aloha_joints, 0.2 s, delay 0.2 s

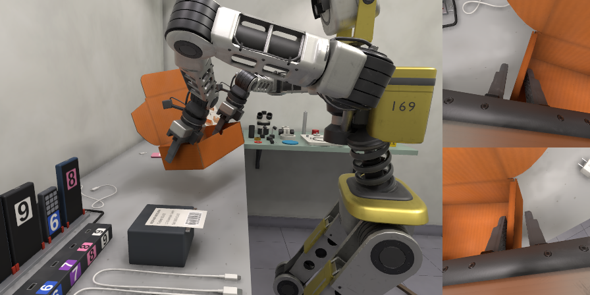R joints 84 51 -85 130 58 -93 82, 426 -183 173, 48 -10 -87, -10 -99 6, 29. L joints 108 20 -120 106 68 -58 85, 494 43 131, 48 -7 -87, -18 -98 -3, 28. Torso joints 388. Base. Camera 140 786 354, 26 -94 -23, -96 -28 2
[1.879, 0.350, -2.091, 1.850, 1.183, -1.010, 1.476, 0.26, 1.463, 0.891, -1.478, 2.275, 1.013, -1.618, 1.438, 0.27, 0.388, 0.000, 0.000, 0.000]

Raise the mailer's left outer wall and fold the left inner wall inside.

[1.886, 0.403, -2.098, 1.870, 1.180, -0.968, 1.429, 0.21, 1.482, 0.836, -1.463, 2.291, 1.037, -1.676, 1.495, 0.25, 0.388, 0.000, 0.000, 0.000]
